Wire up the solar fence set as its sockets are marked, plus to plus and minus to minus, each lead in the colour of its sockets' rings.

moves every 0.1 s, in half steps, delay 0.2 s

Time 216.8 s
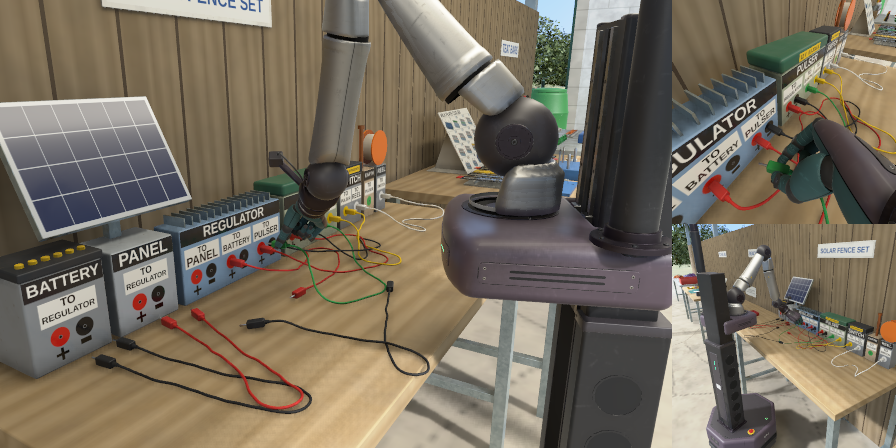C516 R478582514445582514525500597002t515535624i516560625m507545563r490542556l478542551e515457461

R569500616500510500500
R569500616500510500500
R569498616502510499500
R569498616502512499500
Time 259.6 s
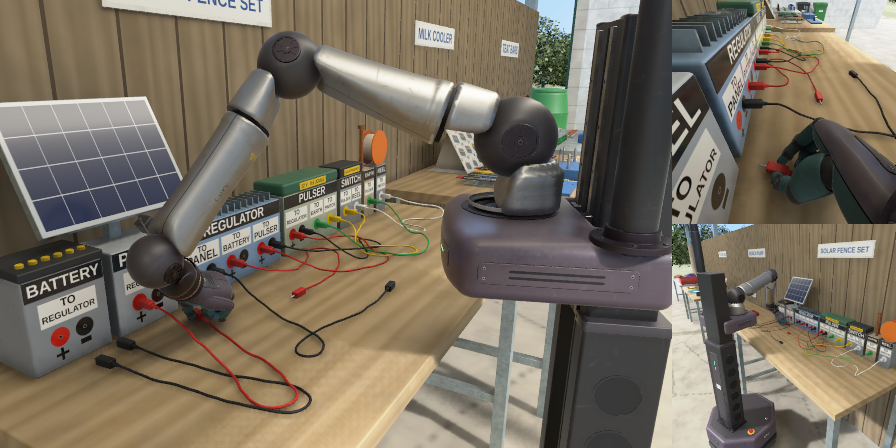C516 R443601466464582544577499564002t515534624i516558625m507544570r490540563l479539556e489495457

R520458532500470500500
R529460549500462500500m500500497r500501497l500501498
R533466558500462500500
R530474560500466500500m500500497l500501498
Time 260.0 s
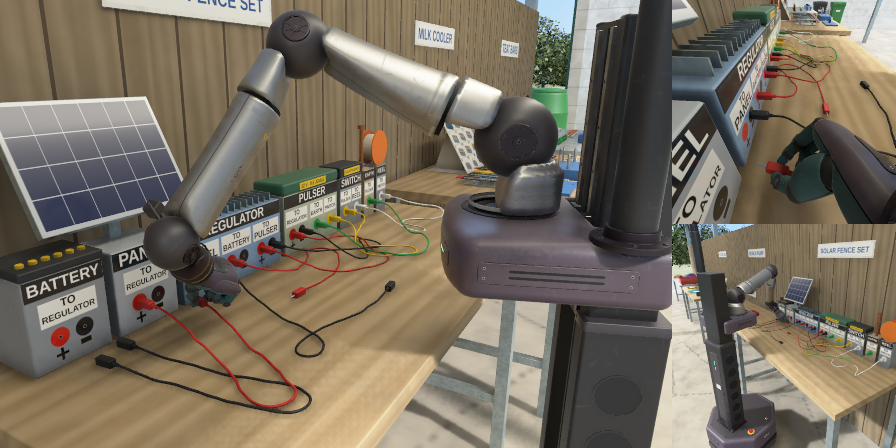C516 R444596468459582540570500571002t515534624i516558625m507544567r490540560l479540554e492487459

R519484553500474500500r499501498
R505492542
R496496527m500501498r500501499
hold
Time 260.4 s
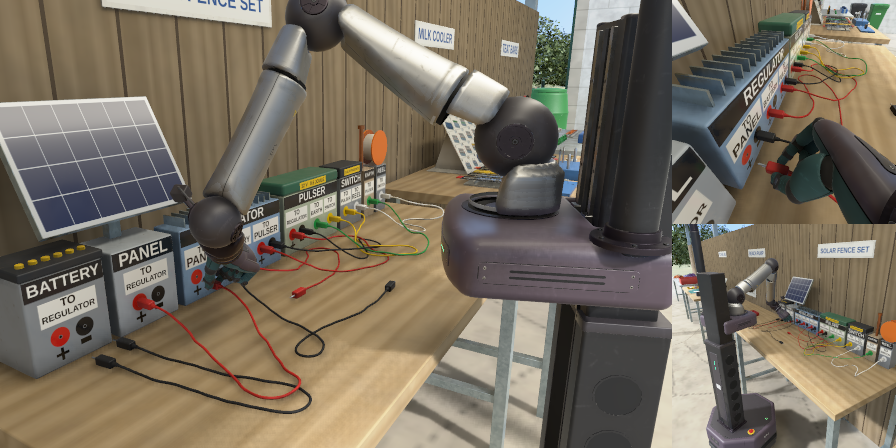C516 R449591478451582530553500585002t515534624i516558625m507544564r490541557l478541551e499477465

hold
R501498502
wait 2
R495498504498500497500
R491496507496502495500
